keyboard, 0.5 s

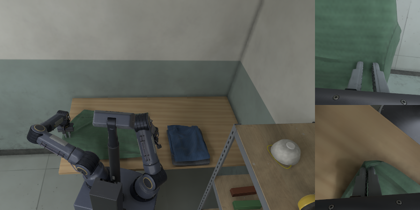R 66 1536 1106, -1 100 0, -70 0 -71, 2. L -552 1589 1247, 1 100 0, -99 1 -12, 16. Base. Camera 1603, 6 70 72, 100 -8 0

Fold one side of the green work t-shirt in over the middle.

R> d17 f12 s4 e15 x2 L> x1
